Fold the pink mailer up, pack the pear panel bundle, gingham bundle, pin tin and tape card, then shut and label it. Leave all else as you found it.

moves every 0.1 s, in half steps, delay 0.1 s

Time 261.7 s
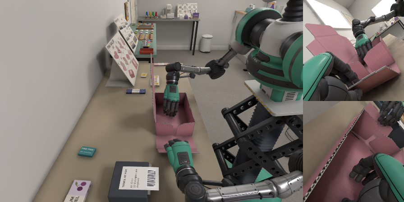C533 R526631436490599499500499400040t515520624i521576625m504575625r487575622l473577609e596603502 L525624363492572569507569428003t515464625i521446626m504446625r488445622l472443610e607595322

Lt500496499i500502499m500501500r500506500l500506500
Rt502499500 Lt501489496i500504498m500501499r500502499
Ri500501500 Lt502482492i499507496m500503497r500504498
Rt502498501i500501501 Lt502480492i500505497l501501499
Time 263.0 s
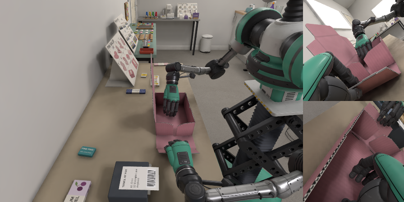C533 R526631435490599499499499400040t515519625i521575626m504575625r487575622l473577609e596603502 L525624363493572569507570429000t515463625i521451625m504449625r488448622l472449610e607595322

L496474514479500497500
L496462522471500495500
L497456525469500496500
L496456527469500496500
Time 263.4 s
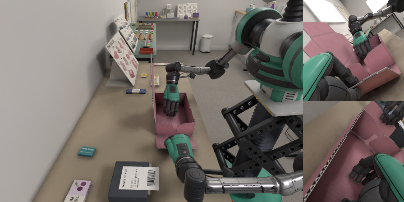C533 R526631435490599499500499400040t515519625i521575625m504575625r487575622l473577609e596603502 L525618366494582557508557418000t515464625i521452625m504449625r488448622l472449610e608591317

Rt502499500 L496456531467498495500
L497462525475498497500
L499480513t503478492i499504498l499502499
hold
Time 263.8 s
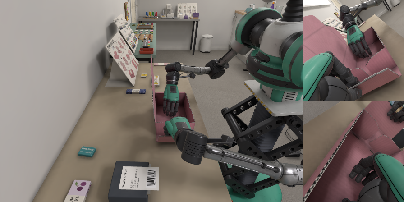C533 R526631435490599499500499400041t515519624i521575625m504575625r487575622l473577609e596603502 L525611370495592540509540409000t515464625i521452625m504449625r488448622l472449610e606587314

R501528503
Ri500500501
Rt502500501
L496492509493498497500
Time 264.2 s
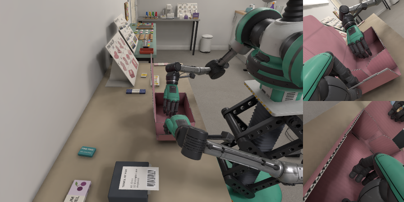C533 R526631435490599498500498400041t515519624i521575625m504575625r487575622l473577609e596603502 L525610371495592539509539409000t515464625i520451625m504449625r488448622l471449609e606587314

L497478525482498496500
Rt502500501 L499470539474500494500
L499470548471500495500
L499472555471498495500
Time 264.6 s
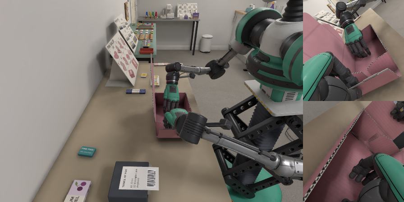C533 R526631435490599498500498400041t515519624i521574626m504575625r487575622l473577609e596603502 L525607375497596528509529405000t514464625i520452625m504449625r488448622l471449610e602585313

Ri500501499 L498476561471498495500
Rt502501501 L497480567471498495500
L497482572471498495500t505477491i500502499m500502499l501503499
L498488556478498494500
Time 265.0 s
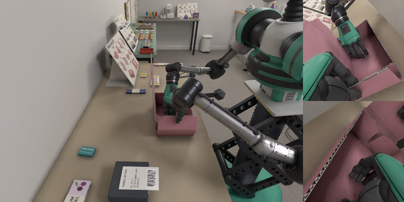C533 R526631435490599499500499400041t515519624i521575625m504575625r487575622l473577609e596603502 L525601386498600506510507401000t514465625i520452625m504450625r488448622l471448610e591582317

Ri500499500 L497494530
Rt502500501 L497500507498498499500
L497500501
Rt502499501
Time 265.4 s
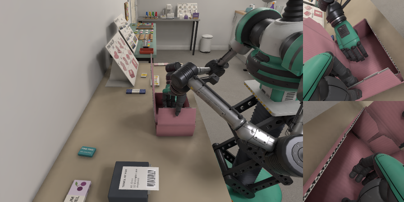C533 R526631436490599500500500400040t515520624i521575625m504575625r487575622l473577609e596603502 L525600393499600496510496401000t514465625i520452625m504450625r488448622l472447610e584581321

Ri500500501
L497504496504498497500t503488497i500501500m500501500r500501499l500502499
L498506481507498499500t500499500i500499500m500501500r500501500l500500501
L498506471512498499500t500501500m500499500r500499500l500499500
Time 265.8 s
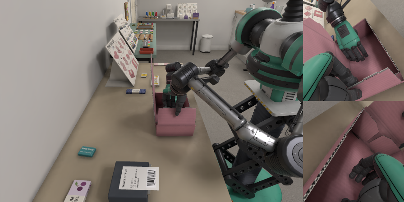C533 R526631435490599499500499400040t515519625i521574625m504575625r487575622l473577609e596603502 L525600393499600497509497401000t514465625i520452625m504450625r488448622l472447610e584581321

L497506468512498499500t500501500i500498501m500498500r500498500l500498500
Ri500501500 L497506468511498501500t501501499i500496501m500497500r500497500l502500499
L497506468513500501500t501501499i500494501m500496500r500496500l500496500
L497506470517500501500t501506499i500486501m500491500r500492500l498487500
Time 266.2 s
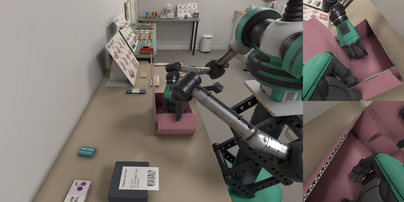C533 R526631435490599499500499400040t515519625i521574626m504575625r487575622l473577609e596603502 L525601386499600505510505401003t513468626i520452625m504448625r488446622l473446610e590581317

L496508471526498501500t501511498i500485500m500486500r500486500l497484500
Ri500501500 L495508473534498503500t501514499i501480500m500486500r500483500l500485499
L495510473536498504500t501515500i501481500m500486500r500482500l501484499
L495510473536498504500t500515500i501479500m500485500r500487500l501486500
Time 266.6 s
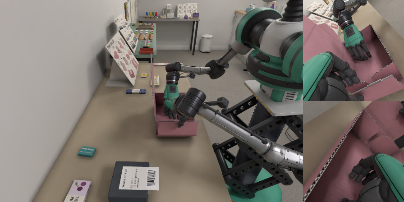C533 R526631435490599499500499400040t515520625i521574625m504575625r487575622l473577609e596603502 L525602381497597524511524403027t515478624i520437625m504435625r488433622l471430610e599583313

Rt502499500 L495510473536498504500m500485500r500488500l501490500
Ri500502500 L493512472535498505500t500505500l501495500
L495512473536498504500t501500500i500497500l500496499
L496510467534498503500t500498500
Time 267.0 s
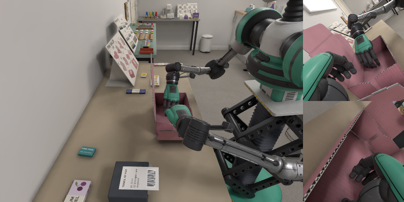C533 R526631435490599499500499400040t515519624i521574625m504575625r487575622l473577609e596603502 L525603376493587549511549414060t515492624i521417625m504417625r488416622l473416610e607588315

L494506455529498505500e514514509
L493500439522498504500e507502499
L490492418513496501500
L487486410504496500500
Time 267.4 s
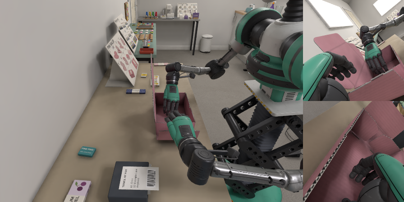C533 R526631435490599499500499400040t515519624i521574625m504575625r487575622l473577609e596603502 L524603367489574567510568427060t515490624i521416626m504416625r488415622l472413609e610592317

L485482414499496497500
Rt501499501i500502501 L487510439
L490560473496500498500
L495596502
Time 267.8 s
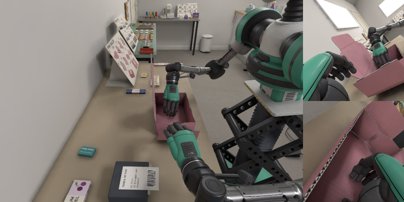C533 R526631435490599499500499400040t515519624i521574625m504575625r487575622l473577609e596603502 L522602349487572568513569429060t515490624i521416626m504416625r488415622l472413609e608588314

L496608514e492522523
L496584531504500500500e495522524
L496540560511500501500
Rt502499501 L496504580514500502500
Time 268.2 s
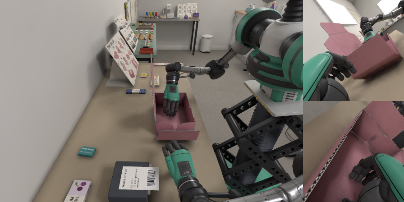C533 R526631435490599499500499400040t515519624i521574625m504575625r487575622l473577609e596603502 L522621352488572569512570429060t515490624i521416626m504416625r488415622l472413609e606593319

L498488588516500503500
L498480583521500503500
Ri500503500 L497478576524500505500
L495476571522500504500
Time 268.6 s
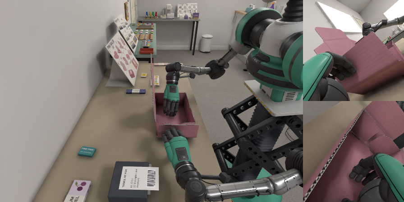C533 R526631435490599499500499400040t515519624i521574626m504575625r487575622l473577609e596603502 L522619370487562577511578439059t515490624i521416626m504416625r488415622l472413609e608599326

Ri501503500 L493474567516502503500e499516526
L489474561508506502500
L485474555500510500500
L485480550489512504500
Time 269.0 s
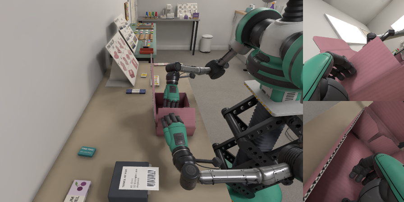C533 R526631436490599499500499400040t515520624i521574625m504575625r487575622l473577609e596603502 L522613385487552584507585448059t515490624i521416626m504416625r488415622l472413609e608603332

L492490545476512509500
L498500537468508511500
L502506528465506512500
Ri500503501 L503508521465504512500
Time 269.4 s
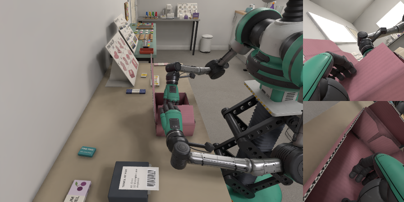C533 R526631436490599499500499400040t515520624i521574625m504575625r487575622l473577609e596603502 L521610394490564577498577436060t515490624i521416625m504416625r488415622l472413609e603601332

L502510519465502512500
Rt501498501 L500514518465500512500
L501518516465498512500
L500524513468496511500
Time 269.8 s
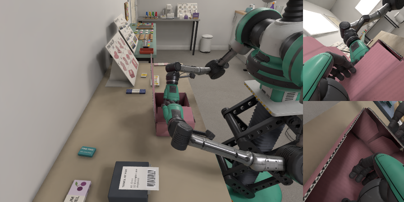C533 R526631435490599499500499400040t515520624i521574626m504575625r487575622l473577609e596603502 L521613397484580558490557419060t515490624i521415625m504416625r488415622l472413609e602598328

L499532511471494511500
Ri500503500 L498538510473494505500e500490487
L496544509477494502500i500503499
L495536506482496500500
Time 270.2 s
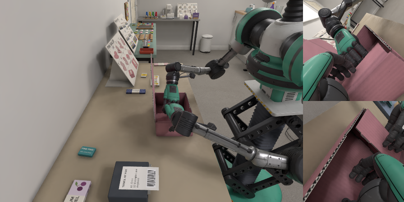C533 R526631436490599499500499400040t515520624i521574626m504575625r487575622l473577609e596603502 L522619399476589538490537408060t515490624i521414625m504416625r488415622l472413609e602596325

L496520505i500502500
hold
Rt501497501
hold
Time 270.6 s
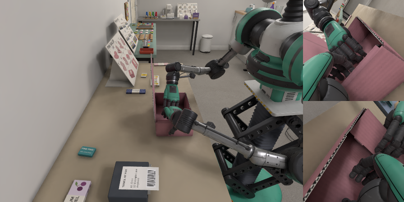C533 R526631436490599499500499400040t515520624i521575625m504575625r487575622l473577609e596603502 L522624400475592531491530405060t515490624i521416625m504416625r488415622l472413609e601596325

L498502499504500506500t500494500m500505500r500505500l500507500
L502498496507502519500i500501500
L506496496510506527500m500505500r500505500l500506500
Ri500502500 L506496496512506530500t500496500m500505500r500505500l500506500
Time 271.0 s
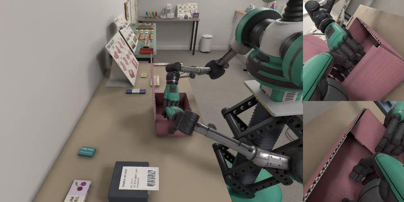C533 R526631435490599499500499400040t515520624i521575625m504575625r487575622l473577609e596603502 L522623400470589534489532406054t515487624i521416625m504419625r488419622l473419609e604596324

Ri500502501 L505496498513506533500t500501500m500505500r500505500l500506500
L507496499511506532500m500505500r500505500l500506500
Ri500501501 L504498497509506524500t500493499i500504500m499500500r500501500l500498500
L498502495t501477497i500511500m500501500
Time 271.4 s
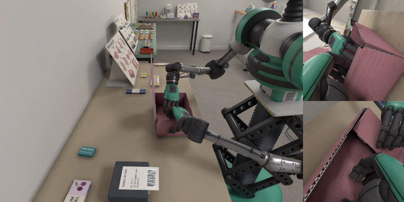C533 R526631435490599499500499400040t515519625i521574626m504575625r487575622l473577609e596603502 L523621399452576543477536410054t515489624i521415625m504425625r488424622l473425609e613599324

L494504493t502464492i500517499m500506498
Rt502498501 L494506493500500500500t502465491i500519498m500508498
Ri500502500 L496506494t502469490i500520496m500511498r500501500l500501500
L496502498t503472490i500518496m500510499r500507500l500507500
